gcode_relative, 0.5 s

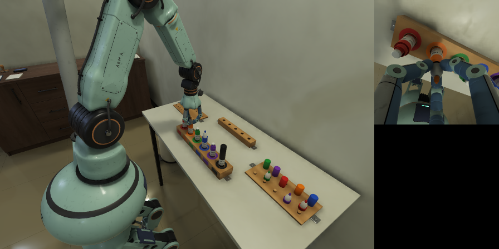R 355 122 115, 0 0 -100, -6 -100 0, 13, tips 0 -14 146, 13 7 145, -13 8 145. Base. Camera -7 -508 609, 39 72 -58, 87 -49 -2

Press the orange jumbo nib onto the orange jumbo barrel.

G91 G1 X-0.1 Y0.0 Z4.1 A0.0 B0.0 C0.0 S35.1
M100 (thumb) 0.0 -14.3 2.1
M100 (index) 13.7 7.5 2.5
M100 (middle) -13.8 7.9 2.5
